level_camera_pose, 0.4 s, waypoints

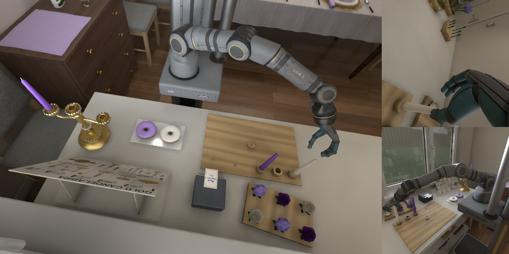R 506 635 300, -26 88 -39, 83 0 -56, 36, tips 13 15 104, 18 63 105, 4 63 105. Base. Camera 1597, 4 86 52, 100 -5 0
R627659325474588461583500444036t500500500i500500500m500500500 B500500500

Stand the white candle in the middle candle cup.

R626663321474588460583499444035t500501500
